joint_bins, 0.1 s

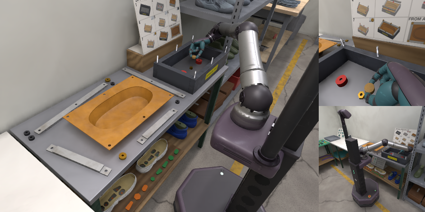R joints 57 67 8 41 42 94 -59, 511 -362 903, -18 65 -74, 97 26 0, 10, tips 15 30 124, 15 65 125, 6 45 62, -10 43 56, -22 42 51. Torso joints 601. Base. Camera 0 777 1509, 42 -65 -64, -81 -59 7

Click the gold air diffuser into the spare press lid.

128 124 128 140 128 122 123 0 128 128 128 128 128 128 128 128 128 128 128 128 128 128 128 128 128 128 128
